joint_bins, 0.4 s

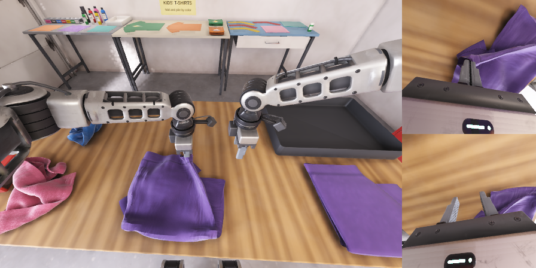R joints 103 30 -123 104 95 -63 -19, 420 -126 112, 0 0 -100, -100 3 0, 49. L joints 79 22 -97 94 79 -79 -14, 425 50 78, 0 0 -100, -100 -4 0, 2. Torso joints 449. Base. Head 0 48. Camera 119 0 520, 67 0 -74, 0 -100 0

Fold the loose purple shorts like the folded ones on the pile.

127 122 130 126 129 127 131 114 145 160 131 161 141 120 126 3 127 128 128 128 128 128
